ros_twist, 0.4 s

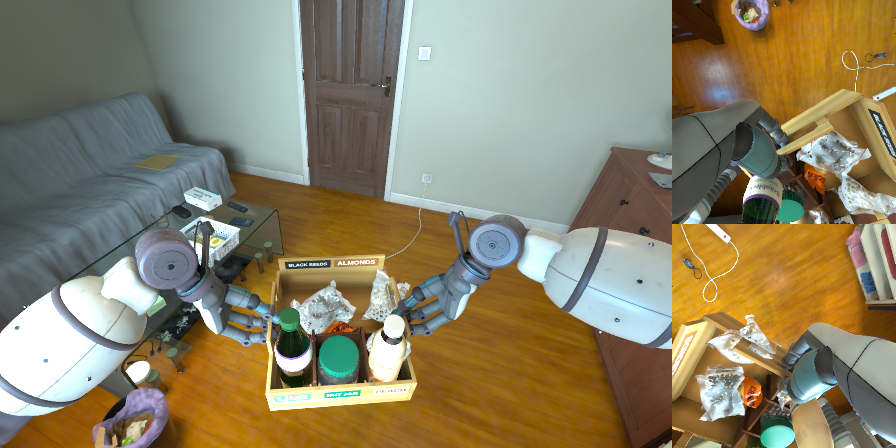R 574 -65 1003, -21 85 -48, 9 -47 -88, 4, tips 20 52 151, 29 75 154, 5 78 154. L 518 197 1007, 19 -86 -47, 10 -46 88, 6, tips 22 -49 152, 31 -74 153, 5 -76 153. Base. Head 8 36. Camera 146 12 1541, 80 11 -59, 14 -99 0

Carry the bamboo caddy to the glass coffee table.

right_twist: {linear: {x: 0.000, y: 0.000, z: 0.000}, angular: {x: 0.00, y: 0.00, z: 0.00}}
right_gripper: {position: 0.000}
right_thumb: {thumb_x: 0.000, thumb_y: 0.000, thumb_z: 0.000}
right_index: {index_x: 0.000, index_y: 0.000, index_z: 0.000}
right_middle: {middle_x: 0.000, middle_y: 0.000, middle_z: 0.000}
left_twist: {linear: {x: 0.000, y: 0.000, z: 0.000}, angular: {x: 0.00, y: 0.00, z: 0.00}}
left_gripper: {position: 0.000}
left_thumb: {thumb_x: 0.000, thumb_y: 0.000, thumb_z: 0.000}
left_index: {index_x: 0.000, index_y: 0.000, index_z: 0.000}
left_middle: {middle_x: 0.000, middle_y: 0.000, middle_z: 0.000}
cmd_vel: {linear: {x: 0.005, y: 0.003}, angular: {z: 0.039}}
head: {pan: 0.00, tilt: 0.00}
